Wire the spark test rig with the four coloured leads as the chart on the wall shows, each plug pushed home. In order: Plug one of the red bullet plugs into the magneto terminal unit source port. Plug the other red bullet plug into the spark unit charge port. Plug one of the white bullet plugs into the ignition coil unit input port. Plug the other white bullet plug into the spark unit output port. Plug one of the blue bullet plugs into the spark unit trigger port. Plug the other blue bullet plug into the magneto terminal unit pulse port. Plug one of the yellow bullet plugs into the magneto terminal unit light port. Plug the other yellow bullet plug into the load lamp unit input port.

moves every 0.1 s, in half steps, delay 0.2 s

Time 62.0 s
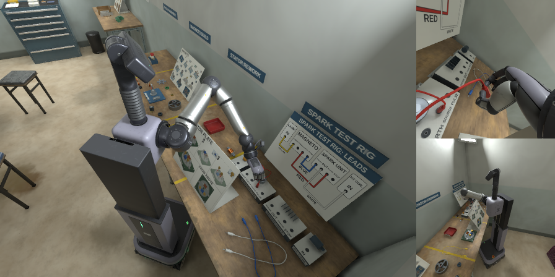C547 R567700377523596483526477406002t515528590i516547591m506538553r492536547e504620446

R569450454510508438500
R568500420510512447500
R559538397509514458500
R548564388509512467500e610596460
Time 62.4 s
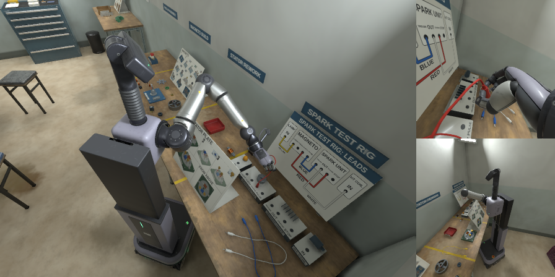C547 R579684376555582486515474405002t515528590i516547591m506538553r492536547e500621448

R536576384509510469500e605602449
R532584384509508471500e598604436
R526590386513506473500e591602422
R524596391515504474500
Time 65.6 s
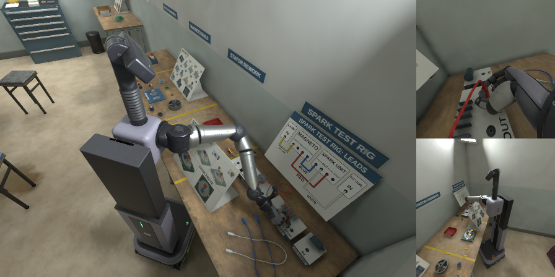C547 R599726336588548500501499400003t515527590i515547591m506538553r492537546e537663415

R497500501
hold
hold
hold
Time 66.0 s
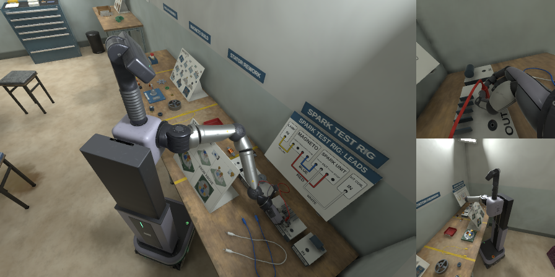C547 R599728337587549500501498400003t515527590i515547591m506538553r492537546e536664416

hold
R500496500
hold
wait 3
R497500501
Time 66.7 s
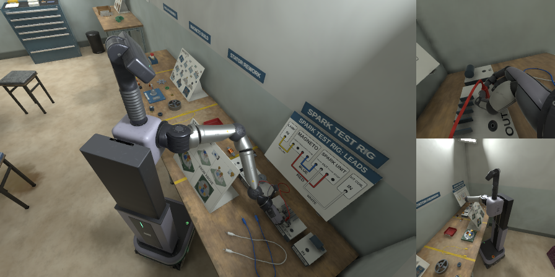C547 R599727337587549500501498400003t515527590i515547591m506538553r492537546e536664415

R497504501
R497506501
R499508502
R499506502
R500506500
R498506499
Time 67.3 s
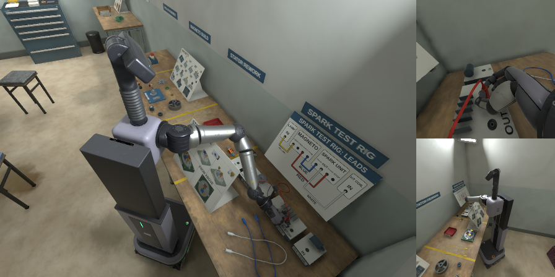C547 R599729337587549500501498400003t515527590i515547591m506538553r492537546e536665415

R497508501
R497508501
R499508502t500509497i501492496
R499508502t500510496i502491495
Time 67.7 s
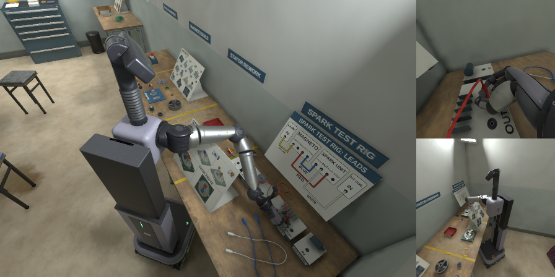C547 R599730337587549500501498400003t516527590i516547591m506538553r492537546e536666415

R499508502t500512495i502490494
Rt501513494i503488493
Rt501514493i502487492
Rt501515492i502486491
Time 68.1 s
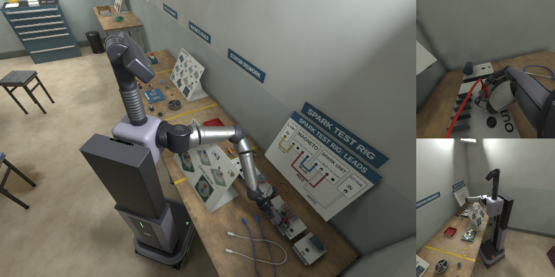C547 R599731337587549500501498400002t516528590i517547591m506538553r492537546e536667415

Rt501515493
hold
R499502502t500511495i502490494
R499500502t500504498i501496498
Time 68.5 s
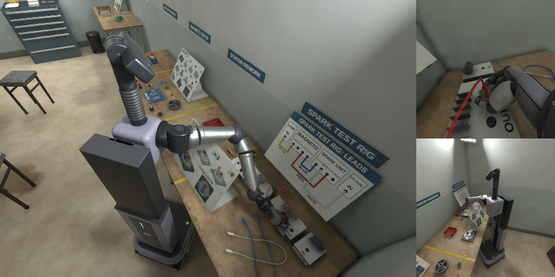C547 R599731337587549500501498400002t516528590i516547591m506538553r492537546e536667414

R499498502t500499500i500501500
R499496502t500498500i499502500
Rt500497500i499503500
R495494502t500497500
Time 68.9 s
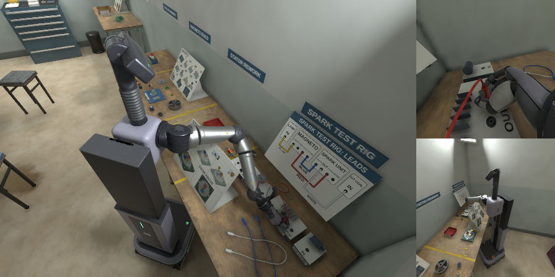C547 R599731337587549500501498400003t516527590i516548591m506538553r492537546e536667415

R493490501
R493484501t499501500i499503500m500499503r500499503
R495478502m500500505r500497505
R497480501i500503500m500500505r500498506
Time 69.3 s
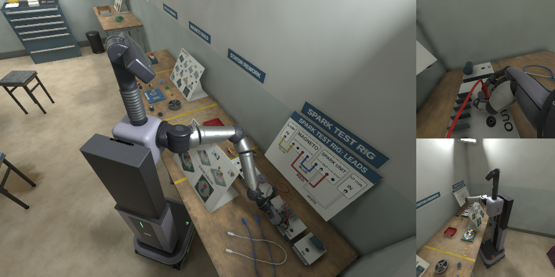C547 R599730337587549500501498400008t516523590i515550591m506538553r492537546e536666415

R499482502i500502501m500500505r500498505
Rm499500504r500499504
Rt499500501m499499504
hold
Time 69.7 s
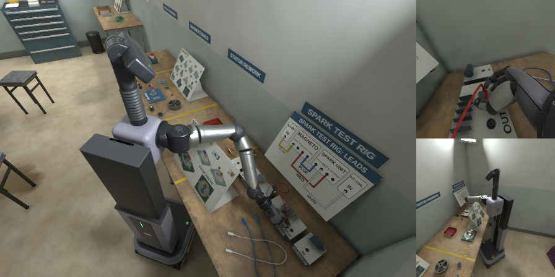C547 R599727338587549500501498400008t515525590i515554591m506537559r492534553e536663416

Rm500500501
R497498501r500500501
Rt500504500i500496500
Ri500495500
Ri500495500
Rt500502500
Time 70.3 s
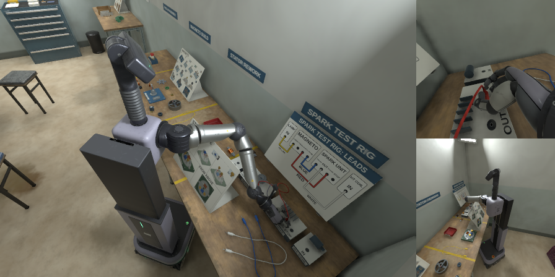C547 R599727338587549500501498400007t514526591i515554592m505537562r492533555e537663416

Ri500498500
Rt500499499i500498499
Rt501505497i502493496m500500499r500501498
Rt500501499i500498499m500500501r500501500
Rt501506498i501495498m500500499r500500499
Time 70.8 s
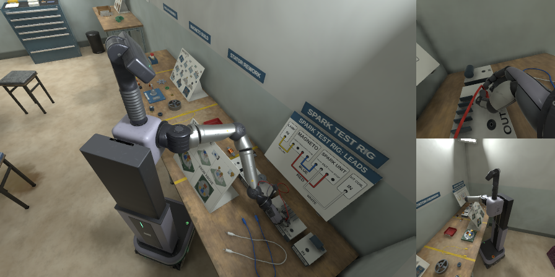C547 R599727338587549500501498400001t515529591i515549592m505537562r492533556e536663416

R498502499t500500501i499503501m500500501r500500501
R498506499i499503501
R497510501i499503502
R499512502t499499501
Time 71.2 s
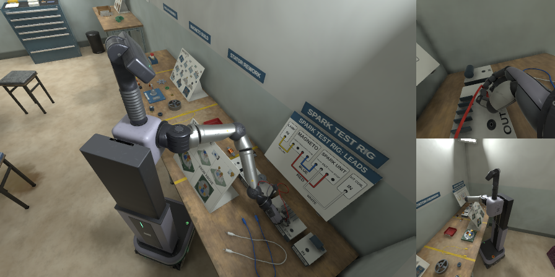C547 R598727338587549500501498400000t515531590i516546591m505536562r492534555e536663416

R499514502i500500501
R499516502i500499500
R500518500i500499499
R500518500t496500501
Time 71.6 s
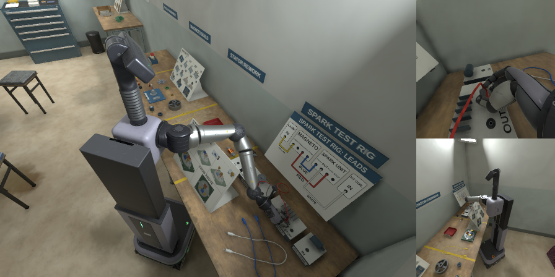C547 R598728338587549500501498400000t516531590i515549593m505537563r492534555e536665415

Ri500499499
Rt493500502
R499508502i500498499
Rt494499501
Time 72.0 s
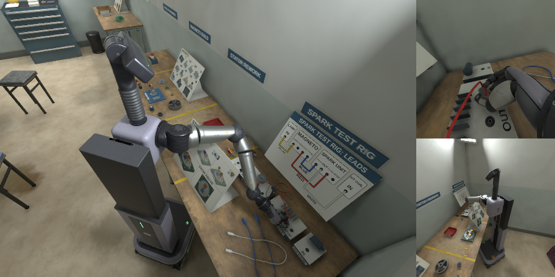C547 R598730337587549500501498400000t518531590i515549592m505537563r492534555e536666415

Rt496502499i501496498m500500499r500500499
Rt496503498i501495497m500500498r500500498
R499504502t496500499i500498498r500500499
R499500502t496494501i499504499m501500500
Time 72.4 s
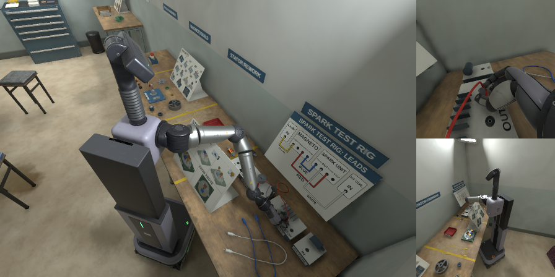C547 R598730337587549500501498400000t518531590i515549592m505537563r492534555e536666415

R499496502t496491502i499508500m500500501r500500501
R497494501t496490503i499508501
R497488501t497493501
R496486500t499498499
